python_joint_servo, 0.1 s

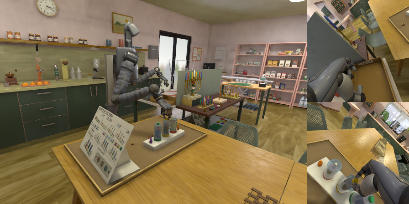R joints -23 12 39 126 14 -77 16, 316 -487 947, 1 -1 -100, 76 -65 1, 6, tips 15 32 124, 15 61 126, 7 45 62, -10 43 56, -22 42 51. L joints 4 31 12 117 51 -88 -21, 460 320 1018, 0 0 -100, -86 51 0, 28, tips 16 -17 107, 16 -77 108, 6 -44 74, -10 -40 66, -21 -39 59. Torso joints 839. Base. Camera 55 -1550 1361, 14 95 -27, 99 -14 3
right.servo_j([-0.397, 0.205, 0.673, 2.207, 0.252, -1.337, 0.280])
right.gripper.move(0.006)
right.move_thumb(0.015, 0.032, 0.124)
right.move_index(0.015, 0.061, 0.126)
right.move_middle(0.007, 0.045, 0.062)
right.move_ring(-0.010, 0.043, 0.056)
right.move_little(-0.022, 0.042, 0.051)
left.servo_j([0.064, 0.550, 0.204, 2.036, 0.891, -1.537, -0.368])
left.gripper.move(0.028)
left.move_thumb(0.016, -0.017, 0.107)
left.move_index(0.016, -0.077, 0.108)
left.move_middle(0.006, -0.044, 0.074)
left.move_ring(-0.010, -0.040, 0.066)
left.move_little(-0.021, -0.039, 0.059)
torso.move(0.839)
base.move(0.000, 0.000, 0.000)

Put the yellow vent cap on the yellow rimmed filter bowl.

right.servo_j([-0.416, 0.217, 0.655, 2.194, 0.250, -1.310, 0.304])
right.gripper.move(0.000)
right.move_thumb(0.016, 0.040, 0.122)
right.move_index(0.017, 0.053, 0.123)
right.move_ring(-0.010, 0.044, 0.055)
left.servo_j([0.066, 0.551, 0.204, 2.038, 0.892, -1.540, -0.366])
left.move_thumb(0.016, -0.017, 0.106)
left.move_index(0.016, -0.076, 0.107)
left.move_ring(-0.010, -0.041, 0.066)
torso.move(0.838)
